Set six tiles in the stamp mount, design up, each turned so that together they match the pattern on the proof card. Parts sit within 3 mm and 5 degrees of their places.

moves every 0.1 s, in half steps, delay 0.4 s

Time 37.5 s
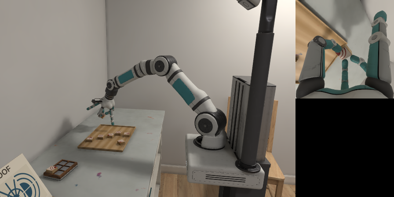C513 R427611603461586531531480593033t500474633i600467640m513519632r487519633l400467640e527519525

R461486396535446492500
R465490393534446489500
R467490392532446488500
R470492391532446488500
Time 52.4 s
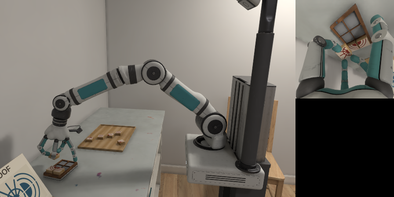C513 R399619474480598494471489405033t500474633i593470643m514519633r486519633l407470643e509524482

hold
hold
hold
hold
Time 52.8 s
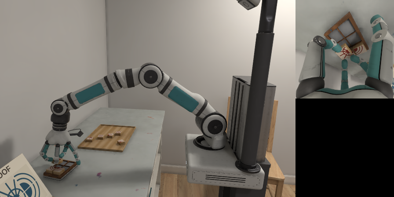C513 R402624473486599494471490405033t500473633i593470643m514519633r486519633l407470643e507527482

hold
R501496503
R503496503
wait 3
R500504500501500503500
R500510500
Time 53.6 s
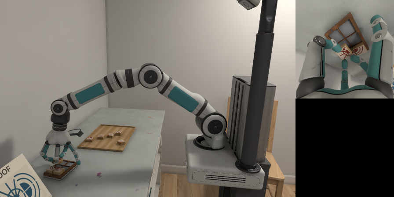C513 R402624474486599494471490405033t500473633i593470643m514519633r486519633l407470643e507527482

R502512501501502503500
R501512503
R501510503
R504508501
R504504501m500497499r500496497
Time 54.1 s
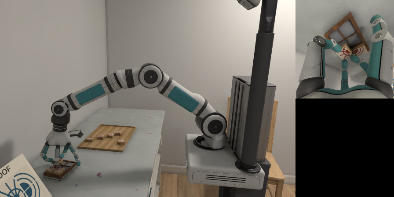C513 R402625474485599495471490405033t500473633i593470643m514519633r486519633l407470643e506527482

R504502501
R505500504
R505498504t500504497r500497498
R503498503500500494500t500501499m500499500r500499500
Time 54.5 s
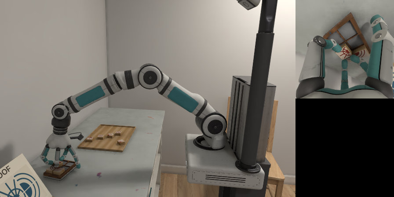C513 R401628474484599495470491405033t500473633i593470643m514519633r486519633l407470643e506527482

R501502503500500487500t500499500m501500500r500500501
R499504502499500487500m501501500r500501501
R499502502500500489500t500498500r499501500
R499500502500500494500t500498500i501500499m501502500r499502500l499500499
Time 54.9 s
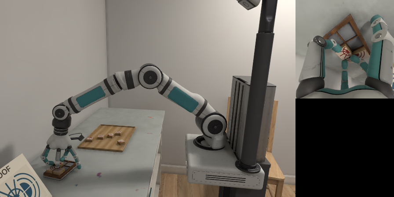C513 R402628474484599495470491405033t500474633i593470643m514519633r485519632l407470643e506527482

Rt500496500m502504500r497503500
Rt500496500i508497495m504506500r497504500l492497495
Rt500498500i510497494m505506500l490497494
R502494501i514495491m504505500l486495491
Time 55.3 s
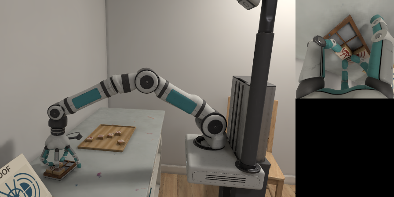C513 R402629474493600495469493405035t500473633i593470643m515520633r485520633l407470643e502533482

R500480500499500502500i511496492l489496492
R493464502500500506500i509497493m500501500l491497493
R475444506502504524500m499499500
R455430513501510543500i503499497m498498500l497499497
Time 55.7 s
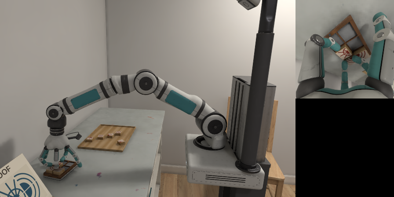C513 R402629474494600495469494405045t500469633i599468639m518524632r482524633l401468639e502534482

R445432529498516557500
R444444548496524563500i501500499l499500499
R454452568491532560500
R468458588486538557500
